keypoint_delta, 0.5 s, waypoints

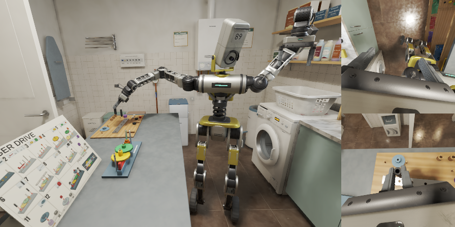R -426 328 1183, -66 73 -15, -23 0 97, 16. L 597 42 837, 0 100 0, -95 0 30, 110. Base. Camera 507, -1 32 95, 100 3 0

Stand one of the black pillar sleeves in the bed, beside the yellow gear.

R565495317497500516504501484 B500500500
